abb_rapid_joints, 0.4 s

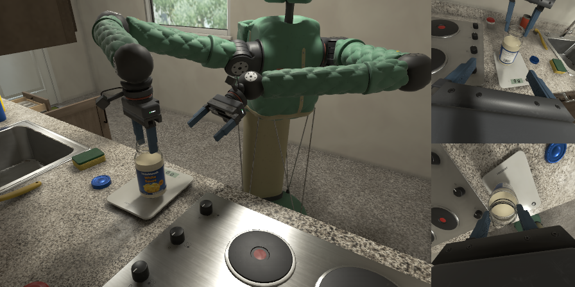R joints -28 111 28 96 -72 86 -105, 699 -650 190, 0 1 -100, -86 -51 -1, 56. L joints 96 -3 -92 100 -144 47 -110, 637 -489 185, 46 -78 -42, -86 -50 0, 110. Torso joints 669. Camera 1392 -593 556, -86 16 -48, 19 98 -2
T_ROB_R: MoveAbsJ [-27.5,110.8,28.0,96.1,-71.9,86.2,-105.2], vmax, fine, tool0;
T_ROB_R: g_MoveTo 56.1;
T_ROB_L: MoveAbsJ [95.5,-3.0,-92.0,100.0,-144.2,46.6,-110.2], vmax, fine, tool0;
T_ROB_L: g_MoveTo 110.0;
Set_torso [668.8];

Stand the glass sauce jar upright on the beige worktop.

T_ROB_R: MoveAbsJ [-35.3,115.9,30.4,83.2,-68.3,84.4,-114.0], vmax, fine, tool0;
T_ROB_R: g_MoveTo 46.4;
T_ROB_L: MoveAbsJ [95.6,-3.0,-91.9,100.1,-144.1,46.6,-110.2], vmax, fine, tool0;
Set_torso [667.3];
